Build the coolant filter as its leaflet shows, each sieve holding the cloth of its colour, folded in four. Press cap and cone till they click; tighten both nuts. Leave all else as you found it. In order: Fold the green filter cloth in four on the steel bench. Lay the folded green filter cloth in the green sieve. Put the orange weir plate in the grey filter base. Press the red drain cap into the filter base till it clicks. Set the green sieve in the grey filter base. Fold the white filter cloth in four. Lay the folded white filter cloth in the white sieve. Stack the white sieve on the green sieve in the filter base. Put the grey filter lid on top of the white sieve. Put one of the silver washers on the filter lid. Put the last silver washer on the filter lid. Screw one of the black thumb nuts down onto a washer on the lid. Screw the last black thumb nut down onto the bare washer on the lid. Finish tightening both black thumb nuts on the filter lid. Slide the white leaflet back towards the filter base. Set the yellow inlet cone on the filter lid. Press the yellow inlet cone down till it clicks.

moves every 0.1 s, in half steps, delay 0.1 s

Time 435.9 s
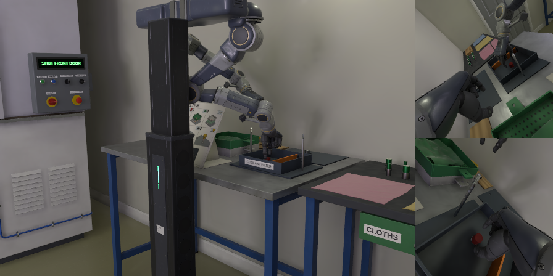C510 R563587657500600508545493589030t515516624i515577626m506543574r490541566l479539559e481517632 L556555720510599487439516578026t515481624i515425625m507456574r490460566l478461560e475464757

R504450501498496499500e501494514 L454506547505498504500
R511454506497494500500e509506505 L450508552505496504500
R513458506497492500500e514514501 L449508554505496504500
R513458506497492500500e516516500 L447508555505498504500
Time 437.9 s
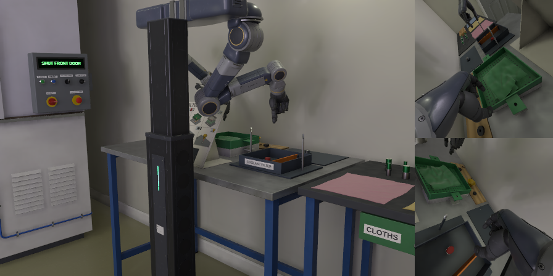C510 R572552663500600500529500596030t515516624i515577626m506543574r490541566l479539559e498530633 L515562765500600500432500573026t515481624i515425625m507456574r490460566l478461560e447465757

R498508512501488496500e513516472
R498512519502484494500e516522464
R497514523504480495500e521524458
R493514528504478495500e529526451
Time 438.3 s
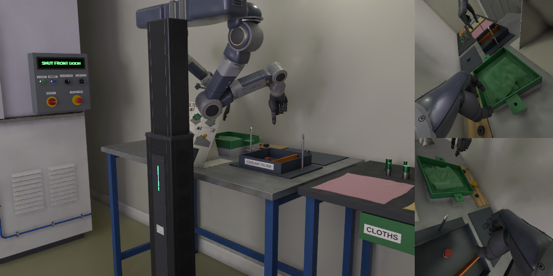C510 R571554668503600501518498598030t515516624i515577626m506543574r490541566l479539559e501535625 L516562765500600500432500573026t515481624i515425625m507456574r490460566l478461560e447465757

R491518534504474495500e536528447
R488520537504470495500e545530444
R485522537504470495500e555528442
R483522537504468495500e565526442
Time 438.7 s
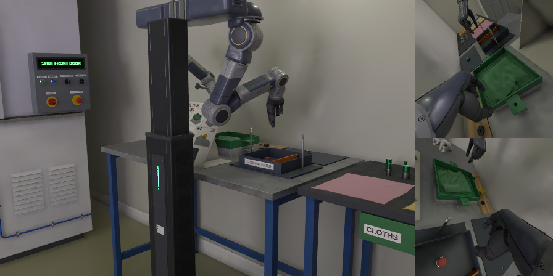C510 R570558675506600504500496600030t515516624i515577626m506543574r490541566l479539559e508539616 L516562765500600500432500573026t515481624i515425625m507456574r490460566l478461560e447465757

R480522538504466498500e576522448
R480522538503466500500e586516454
R480520538503468500500
R478518539503468500500e601502471
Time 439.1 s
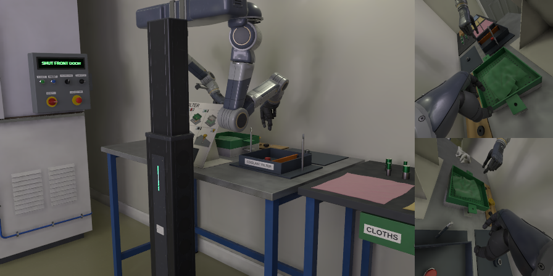C510 R565563684507600507475495597030t515516624i515577626m506543574r490541566l479539559e524544605 L516562765500600500432500573026t515481624i515425625m507456574r490460566l478461560e447465757

R480514540502468501500e605496485
R482508542500470503500e607488499
R484506541500474503500e603480509
R486504540497478503500e600472519
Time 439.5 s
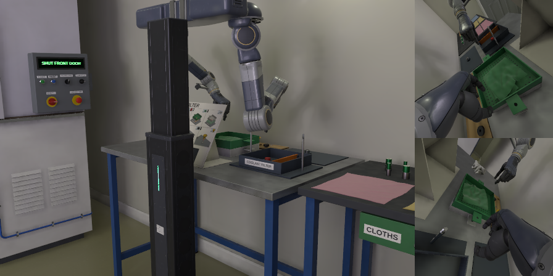C510 R561566693504600508453495588030t515516624i515577626m506543574r490541566l479539559e547543601 L516562765500600500432500573026t515481624i515425625m507456574r490460566l478461560e447465757

R488500540495480503500e594466533
R490496541495482503500e587462542
R490490544495486503500e578458550
R492484545494490501500e567454554
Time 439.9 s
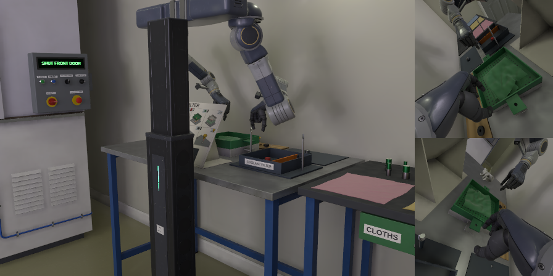C510 R558567703501600504439497579030t515516624i515577626m506543574r490541566l479539559e568536608 L516562765500600500432500573026t515481624i515425625m507456574r490460566l478461560e447465757

R492480548496492499500e556452558
R491476546497494500500e546454558
R487472544499494502500e536456555
R487470541e527458550
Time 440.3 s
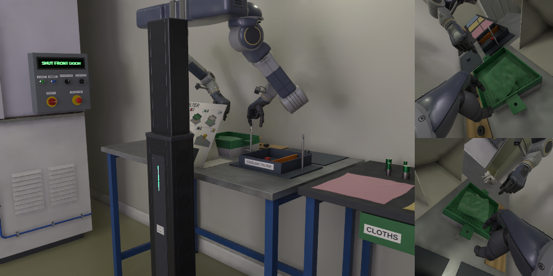C510 R556563714500600500434500575030t515516624i515577626m506543574r490541566l479539559e581525621 L516562765500600500432500573026t515481624i515425625m507456574r490460566l478461560e447465757

R488472537500498500500e519462544
R490474531500498500500e513470539
R491476524e509476530
R493482515e506482521
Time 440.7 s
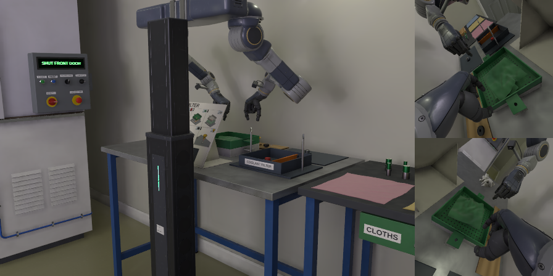C510 R554557723500600499432501573030t515516624i515577626m506543574r490541566l479539559e586517631 L516562765500600500432500573026t515481624i515425625m507456574r490460566l478461560e447464757

R497490507e503488513
R499496502
hold
hold
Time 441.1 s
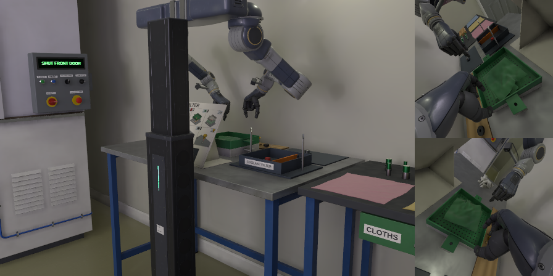C510 R553554726500600499432501573030t515516624i515577626m506543574r490541566l479539559e587514634 L516562765500600500432500573026t515481624i515425625m507456574r490460566l478461560e447464757

hold
Lt500502501i500497501m499500503
Lt500510502i501488502m499499517r500502509l501501503
Lt500521501i504481501m498480540r499493535l502502519
Lt500526498i503476498m498456545r496468553l498483543
Lt501521497i505482497m499445533r498434544l493447543
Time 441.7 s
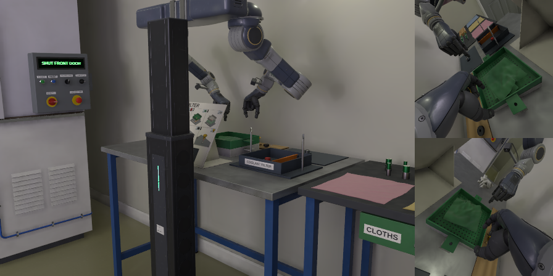C510 R553554726500600499432501573030t515516624i515577626m506543574r490541566l479539559e587514634 L516562765500600500432500573042t515491626i516413627m505455593r490462578l480463565e447464757

Li503489497m500456512r499447523l490437524
Lm500476502r500468503l496456503
Li501498500m500490500r500486498l500482495
Lm500496500l501491495
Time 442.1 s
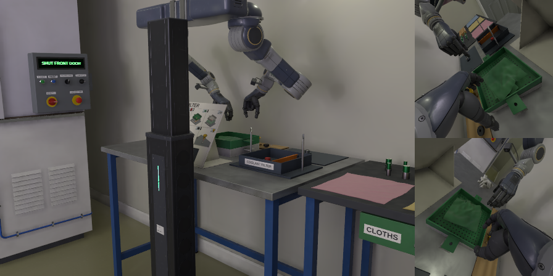C510 R553554726500600499432501573030t515516624i515577626m506543574r490541566l479539559e587514634 L516562765500600500432500573096t515512623i521395624m504398626r488402623l471404607e447464757

Rt500498500i500503500m500500502
Rt500491501i501512501m499501517r500498510l500500502
Rt500481501i504518501m498519539r498507535l501498520
Rt500476499i505523499m498552547r497538553l498517544
